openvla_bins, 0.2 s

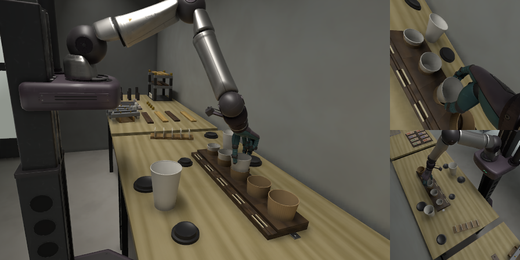R 168 98 864, -1 97 26, 64 -19 74, 65, tips 15 6 125, 24 85 125, 6 86 125, -10 42 58, -22 41 53. Base. Camera 448, 7 -95 -30

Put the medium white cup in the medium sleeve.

130 133 128 131 127 132 132 128 127 128 128 128 128 128 128 128 128 128 128 128 128 128 128 128 128
